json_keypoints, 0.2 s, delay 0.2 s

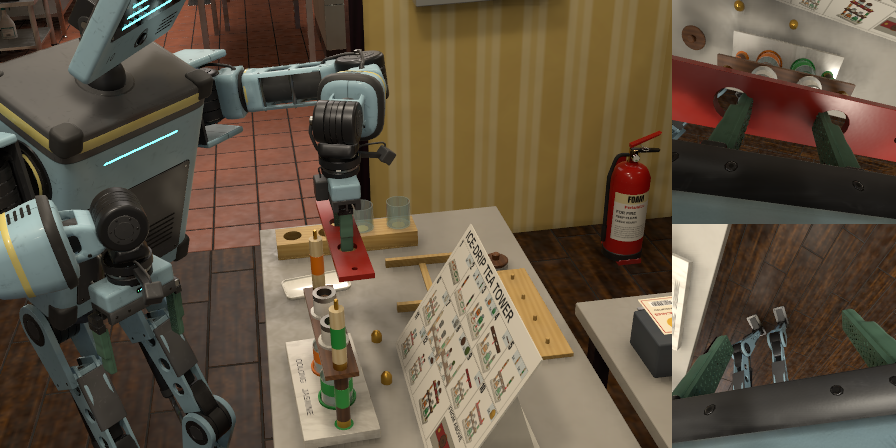R 420 -270 317, 0 0 -100, -10 -100 0, 110. L 488 126 329, -1 0 -100, 72 -69 0, 58. Base. Camera 1287 -880 1055, -55 68 -48, 80 60 -6
{"right": {"points": [419.7, -270.3, 436.5, 425.9, -205.6, 316.5, 413.3, -335.0, 316.5]}, "left": {"points": [489.2, 126.7, 449.2, 516.6, 99.4, 329.2, 460.4, 153.1, 329.3]}, "base": [0.0, 0.0, 0.000]}

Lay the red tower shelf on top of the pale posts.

{"right": {"points": [419.3, -270.0, 436.8, 425.5, -205.3, 316.8, 412.9, -334.7, 316.8]}, "left": {"points": [493.1, 111.3, 449.6, 518.8, 86.0, 329.7, 466.7, 135.3, 329.5]}}
